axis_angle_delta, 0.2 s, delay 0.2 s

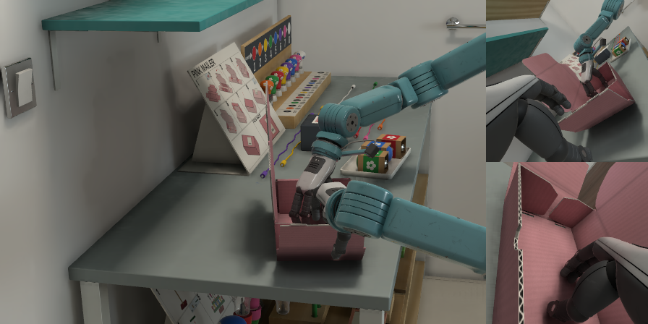R 513 -22 18, 1 0 -100, 52 86 0, 41, tips 15 17 125, 21 73 125, 4 73 125. L 452 282 127, 22 -47 -85, -36 77 -52, 65, tips 15 -6 124, 21 -87 125, 4 -86 125. Base. Camera 330 1531 653, 20 -93 -30, -98 -20 -3

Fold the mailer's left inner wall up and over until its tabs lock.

right position: -0.2 -0.3 -1.3; rotation: -0.54 0.81 -0.24 0.4; gripper: 2.4; thumb: 0.2 0.6 0.0; index: 0.0 -0.3 0.0; middle: 0.1 0.1 0.0
left position: 1.1 -2.9 -4.5; rotation: -0.83 -0.35 -0.44 12.4; gripper: 5.8; thumb: 0.0 -0.2 0.0; index: 0.0 0.2 0.0; middle: 0.0 0.1 0.0
base: 0.0 0.0 0.0
